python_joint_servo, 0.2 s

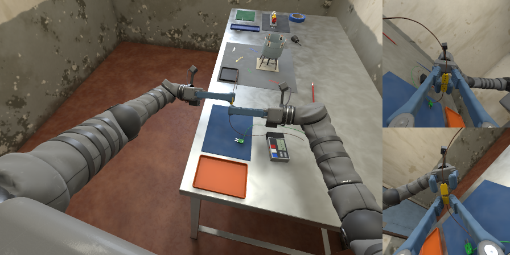R joints 43 10 -31 59 -102 85 -67, 625 61 914, -1 98 -21, 78 -13 -61, 14. L joints 57 15 -53 20 -64 114 -111, 653 84 945, -2 -98 18, -79 12 60, 28. Camera 93 26 1423, 61 22 -76, 34 -94 0
right.servo_j([0.753, 0.166, -0.540, 1.025, -1.773, 1.479, -1.173])
right.gripper.move(0.014)
left.servo_j([0.995, 0.263, -0.921, 0.357, -1.115, 1.989, -1.931])
left.gripper.move(0.028)

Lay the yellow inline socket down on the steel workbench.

right.gripper.move(0.000)
left.servo_j([0.994, 0.264, -0.921, 0.360, -1.114, 1.987, -1.930])
